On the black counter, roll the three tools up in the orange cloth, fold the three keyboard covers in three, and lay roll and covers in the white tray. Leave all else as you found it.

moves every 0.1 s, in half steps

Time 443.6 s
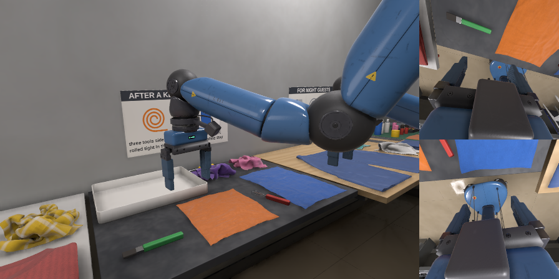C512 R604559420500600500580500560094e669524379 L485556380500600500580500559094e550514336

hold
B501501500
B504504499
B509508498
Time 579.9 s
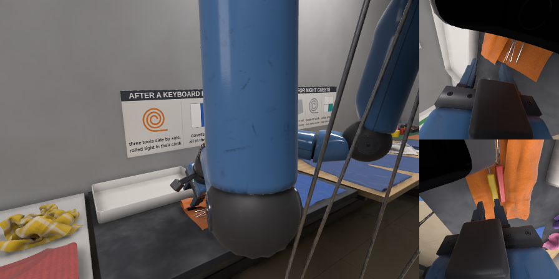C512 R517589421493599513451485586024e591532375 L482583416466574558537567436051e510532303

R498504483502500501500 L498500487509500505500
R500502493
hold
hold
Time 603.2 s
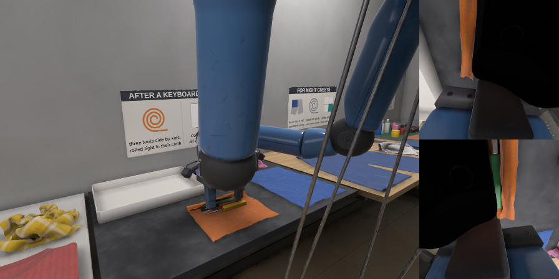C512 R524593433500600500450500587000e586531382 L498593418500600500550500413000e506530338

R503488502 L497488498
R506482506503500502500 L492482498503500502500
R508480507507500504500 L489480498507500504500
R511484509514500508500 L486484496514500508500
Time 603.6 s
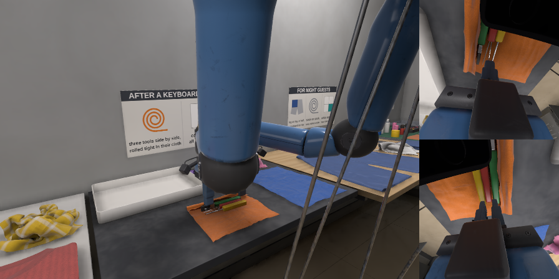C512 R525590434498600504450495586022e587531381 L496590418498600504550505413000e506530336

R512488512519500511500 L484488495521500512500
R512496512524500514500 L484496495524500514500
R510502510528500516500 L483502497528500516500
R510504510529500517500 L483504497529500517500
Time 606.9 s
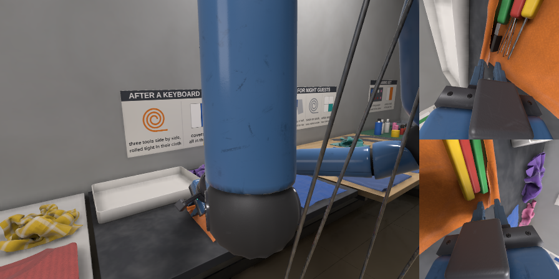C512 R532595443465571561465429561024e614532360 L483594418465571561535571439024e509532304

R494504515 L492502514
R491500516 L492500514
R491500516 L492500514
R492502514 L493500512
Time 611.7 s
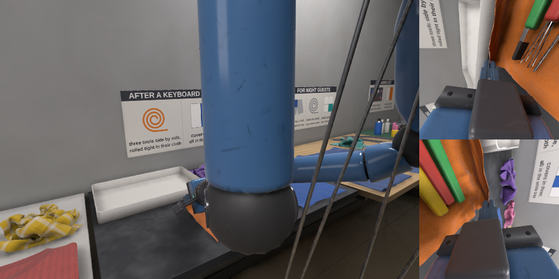C512 R527589454456547576476412541002e611532362 L479589425456547576523588459002e509532306

R495486509524500514500 L494484510524500514500
R496488507522500513500 L496486507522500513500
R497488505522500513500 L497488505522500513500
R498488503522502513500 L498488503522500513500
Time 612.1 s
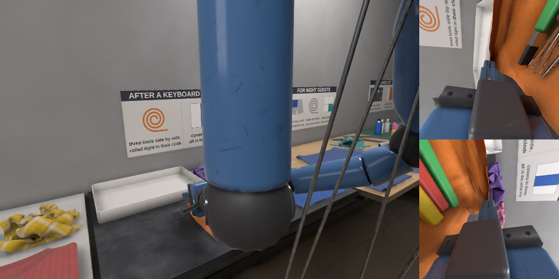C512 R526586455452527584487404523002e610532363 L478586427452526584513596477002e509533307

R499488502522502513500 L500488500523500511500
R500486500524500514500 L501488498525500512500
R501486494521498512500 L505486496521500512500
R506486485514498508500 L509486489512500507500
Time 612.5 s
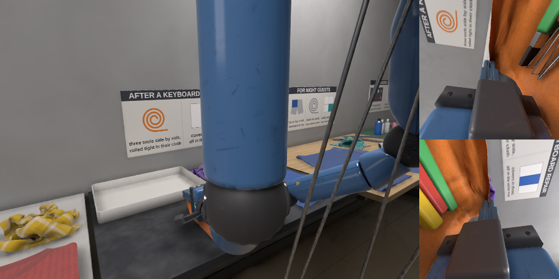C512 R526583454450509586495400508002e608533365 L478583426450509586504600492002e509533310

R512488479 L511488481505500503500
R514490476 L514490476
R515492474498500499500 L515492474498500499500
R515498474493500496500 L516498472495500497500
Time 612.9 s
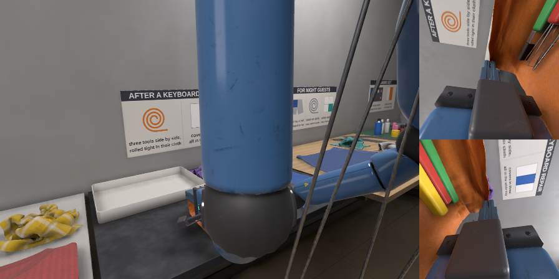C512 R529582449450509586495400508002e613532362 L481582421450509586504600492002e508532305

R513502473491500495500 L515502474491500495500
R513506473490500494500 L514506476490500494500
R515508474490500494500 L515508474488500493500
R514512476488500493500 L515512474488500493500
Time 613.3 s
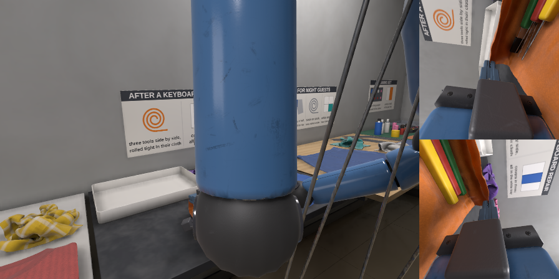C512 R533583443451518585491402516002e619531359 L485583415451519585509598484002e507531298

R513518478486500492500 L514516476488500493500
R513520478486500492500 L512520479486500492500
R512522479486500492500 L512522479486500492500
R511524481486500492500 L511524481486500492500
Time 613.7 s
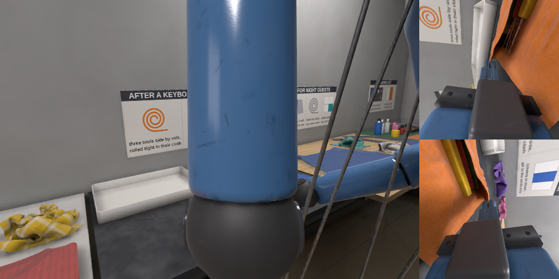C512 R535588438452530583485405526002e624529358 L488588410452530583515595474002e505530294

R510524483488500493500 L509526484488500493500
R507520488491500495500 L507520488490500494500
R504514493493500496500 L505512491493500496500
L502506497
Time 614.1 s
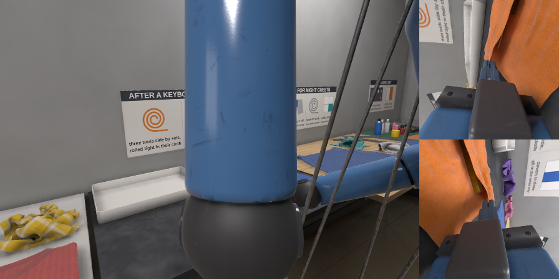C512 R537592436454537580481407532002e625529357 L489592408454537580519593468002e504530292

hold
hold
R500498500500500500512 L500498500500500500512
hold
R500500500
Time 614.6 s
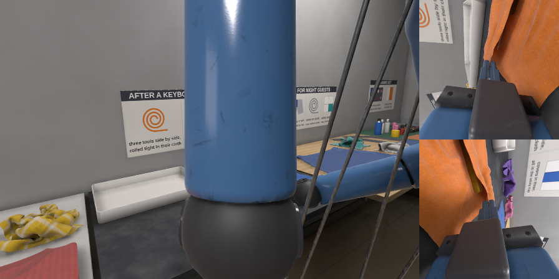C512 R537592436454537580481407532008e625529357 L489592408454537580519593468010e504530292

hold
hold
hold
R502498497 L502498497
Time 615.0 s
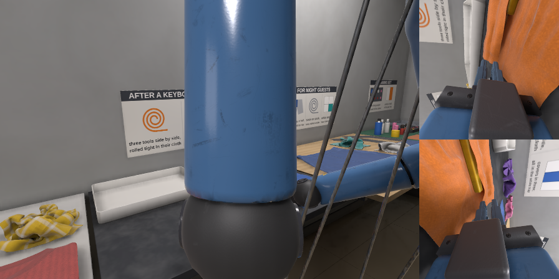C512 R537592436454537580481407532014e625529357 L489592408454537580519593468014e504530292

R505496491498500499500 L505496491498500499500
R509494484497500498500 L509494484495500497500
R512494479493500496516 L511494481493500496516
R512494479488500493500 L511494481488500493500
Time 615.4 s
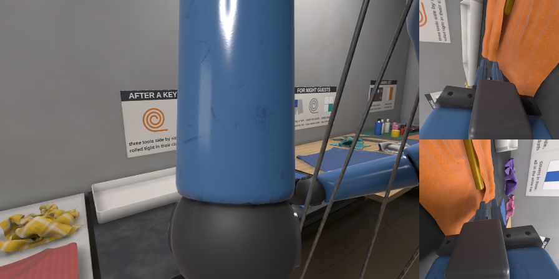C512 R539591432455542579479409536015e629528357 L491591404455542579521591464014e503529289

R507492483481502489500 L511492485481500489500
R504494489476502486500 L509494489476500486500
R501496491472500484500 L507496495472500484500
R500498493471500483500 L505496499471500483500
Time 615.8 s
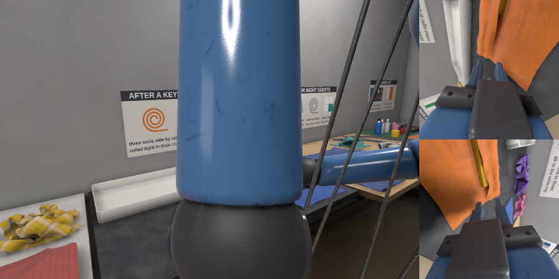C512 R540589430461561569470421553030e630527355 L493589402460561569531579447030e503528287

R497496494471500483500 L505496499471500483500
R497496494471500483500 L508496498471500483500
R498496492471498483500 L508496498471500483500
R499496490469498482500 L506496497471500483500
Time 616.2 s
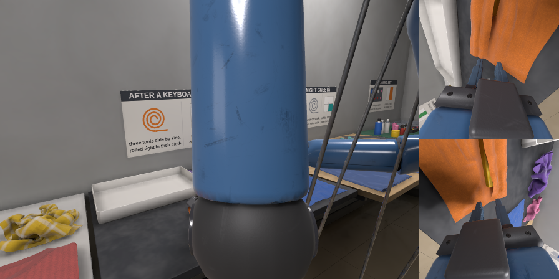C512 R539589428469577556461436567030e625529355 L494589402468577555539564434030e506530291

R499494490469500482500 L506496497469500482500
R498494492471500483500 L506494497469502482500
R501494491471500483500 L507492495471500483500
R501492491471502483500 L507492495470500485500
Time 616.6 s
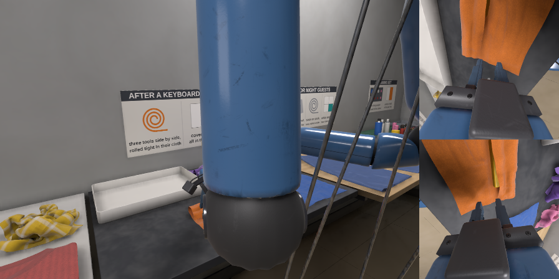C512 R539587426480591536454459579030e616531359 L496587401480591536546541421030e509532300

R499492490471500483500 L507492495470500485500
R501492491469500482500 L507492495471500483500
R501492491469500482500 L507492495471500483500
R501492491474500485500 L506492497472500484500
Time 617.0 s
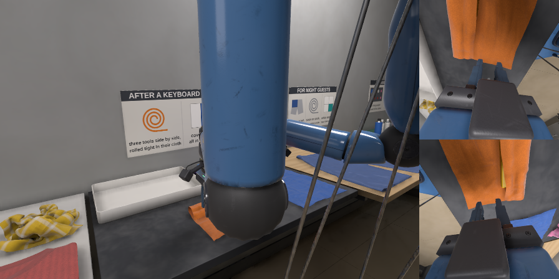C512 R539585424494599511450487586030e606533366 L498585400494599511549513414030e509533312

R500492493478500487500 L505492496478500487500
R500494496483500490500 L505494496484500491500
R502494497490500494500 L504496498490500494500
R502498497
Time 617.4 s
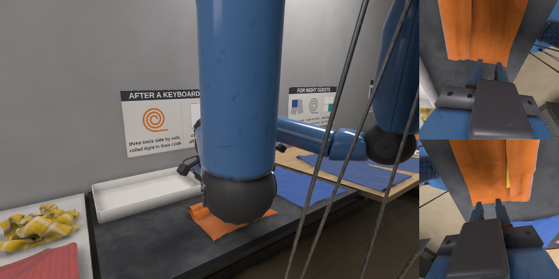C512 R539584423500600500450500586030e600533371 L498584399500600500550500413030e508533319

hold
L500498500
hold
R499500502500500500540 L500500500
R494500503500500500540 L501502498
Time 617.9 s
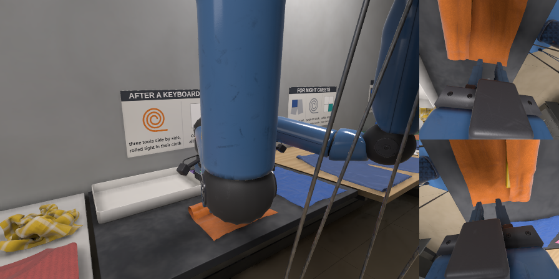C512 R539584423500600500450500586030e600533371 L498584399500600501550500413030e508533320

R486500504500500500540 L502504497
R475502507500500500540 L502506497
R464504509 L503510495
R454504512 L505514491
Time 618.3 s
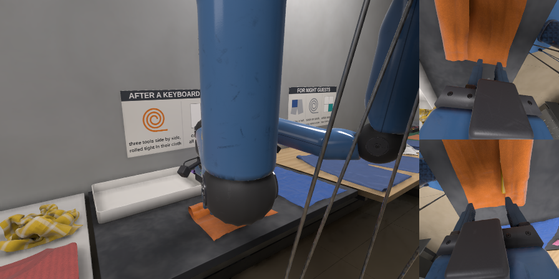C512 R534585424500600500450500586070e596533374 L499586398500600500550500413030e508533319

R448504514 L503514490
R445504514 L503514490
R447504515 L505516491
R450504515 L505516491
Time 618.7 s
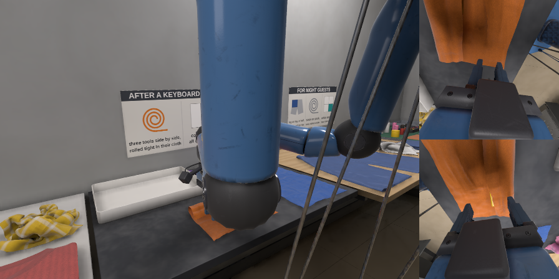C512 R522586428500600500450500586079e586531381 L500589396500600501550500413030e508533316

R453506514 L505514491
R462510510 L504516493
R473514507 L503516495
R486520504 L502516497
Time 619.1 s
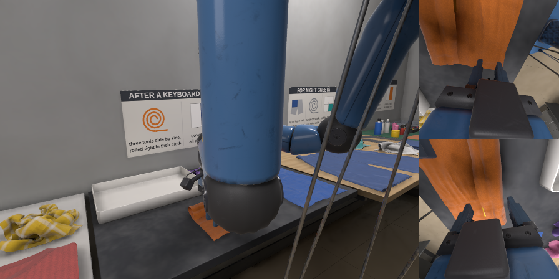C512 R513588430500600500450500586079e579529385 L501593395500600500550500413030e508533315

R495524501 L503518499
R498524499 L502518501
R498524499 L500518500
R500524500 L500516500
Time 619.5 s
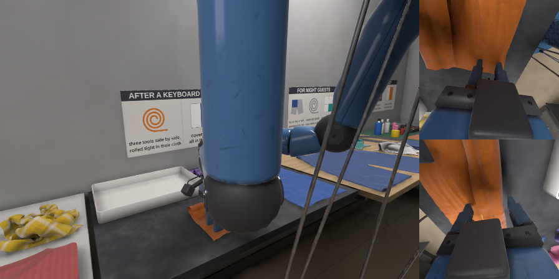C512 R512594430500600500450500586079e578528385 L501597395500600501550500413030e508533315

R500520500 L500512500
R501514498 L499508502
R498508499 L500506500
hold
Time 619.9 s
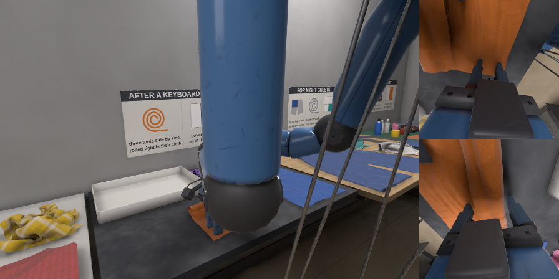C512 R512597430500600500450500586079e578528386 L501599395500600501550501413030e508533315

hold
hold
R502500501500500500496
hold
hold
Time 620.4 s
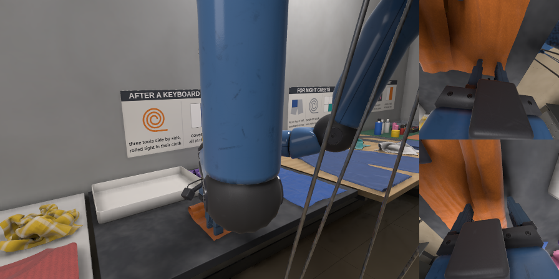C512 R512598430500600500450500586075e578528386 L501599395500600501550500413030e508533315

R501498498
R501498498500500500497
hold
R500500500500500500497
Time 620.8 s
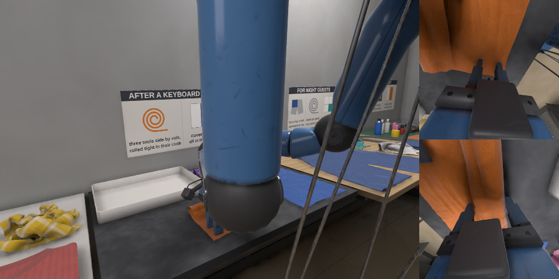C512 R512597430500600500450500586069e578528385 L501599395500600501550500413030e508533315

hold
R500500500500500500497
hold
R500500500500500500497
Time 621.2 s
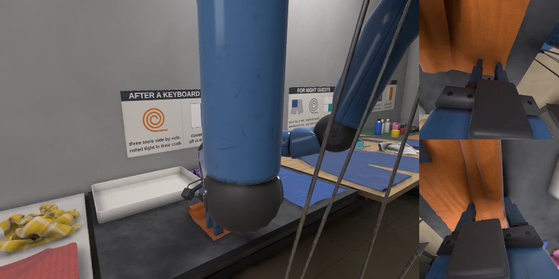C512 R512598430500600500450500586063e578528385 L501599395500600501550500413030e508533315

hold
hold
hold
R499498502500500500497
R499498502500500500497
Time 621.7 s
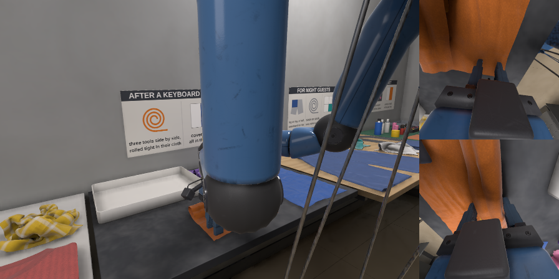C512 R512597430500600500450500586060e578528386 L501599395500600501550500413030e508533315

R499500502500500500497
R499500502
R498500503500500500497
hold
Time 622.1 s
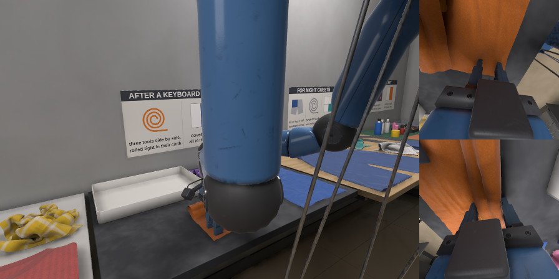C512 R512598431500600500450500586054e577528386 L501599395500600501550500413030e508533315

R499498502500500500497
R497498501
R496500502500500500497
R499500502
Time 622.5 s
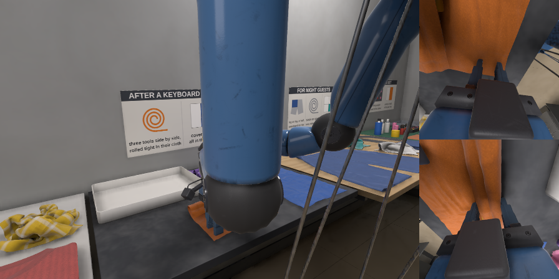C512 R512597431500600500450500586049e577528386 L501599395500600501550500413030e508533315

hold
R500500500500500500497
hold
R499500502
hold
R499500502
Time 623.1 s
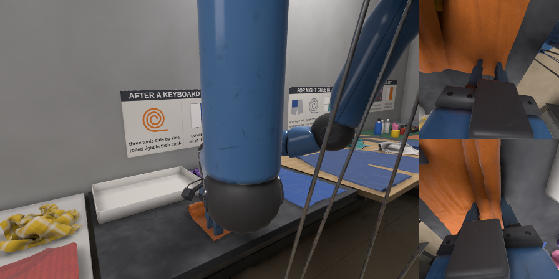C512 R512597431500600500450500586049e577528387 L501599395500600501550500413030e508533315

R499500502500500500497
R499500502500500500497
R499500502500500500497
R499500502500500500497
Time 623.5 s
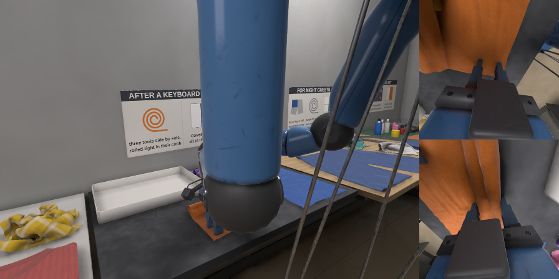C512 R511597432500600500450500586048e576528387 L501599395500600500550500413030e508533315

R499500502500500500497
R499500502500500500497
R500500500500500500497
R500500500502500501497
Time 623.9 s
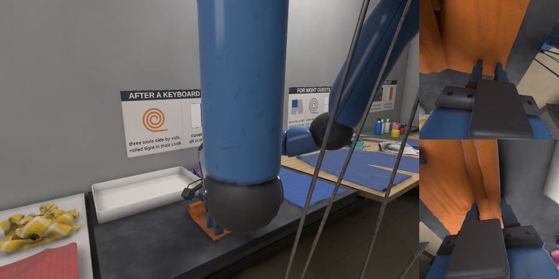C512 R511597432500600500450500586048e576527387 L501599395500600500550500413030e508533315

R500500500502500501497
hold
hold
R499500502
hold
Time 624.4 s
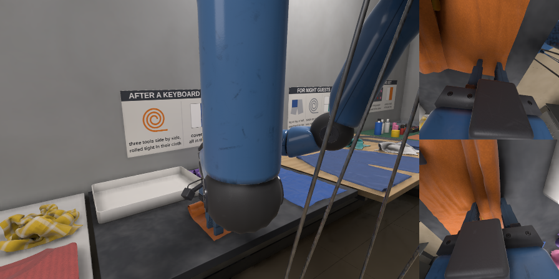C512 R511597432500600500450500586048e576527387 L501599395500600500550500413030e508533315

R498500503
hold
hold
hold
R500500500500500500513
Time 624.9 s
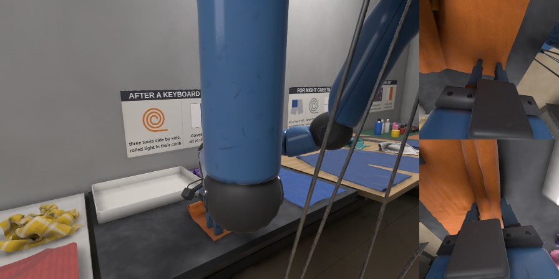C512 R511597433500600500450500586048e576527387 L501599395500600500550500413030e508533315

hold
hold
hold
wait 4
R500498500
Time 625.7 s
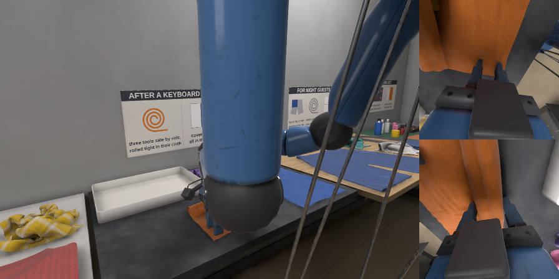C512 R511597433500600500450500586061e576527387 L501599395500600500550500413030e508533315

hold
R500492500
R500482500
R500474500
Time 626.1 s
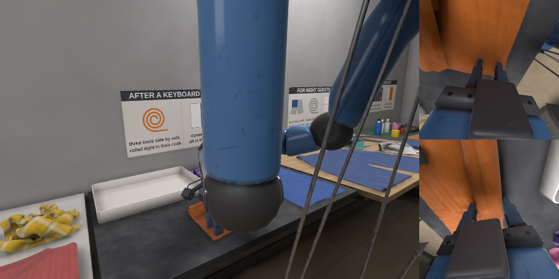C512 R511595433500600500450500586061e576527387 L501599395500600500550500413030e508533315

R501470498
R503478495
R507492492
R512504488
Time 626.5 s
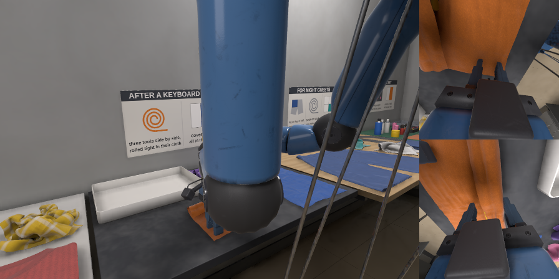C512 R512591431500600500450500586061e577528386 L501599395500600500550500413030e508533315

R514508485
R514508485
R514504485
R515502483
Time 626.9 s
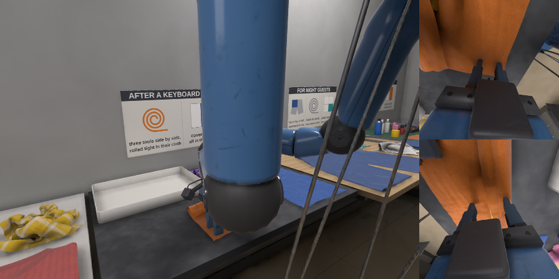C512 R515593428500600500450500586061e581529383 L501599395500600500550500413030e508533315

R516500481 L500500500
R517494482 L500496500
R522488485 L500492500
R526484487 L501488498
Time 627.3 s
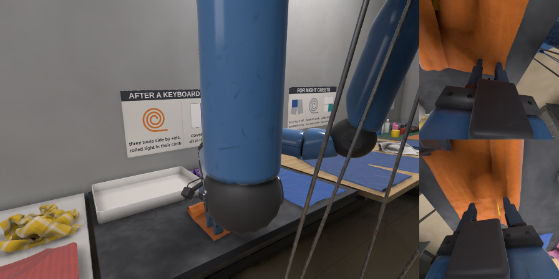C512 R519591424500600500450500586061e585531380 L501598394500600500550500413030e508533315

R531486486 L502486497
R538492487500500500494 L503488495
R543502486 L504492493
R547508483 L505496491
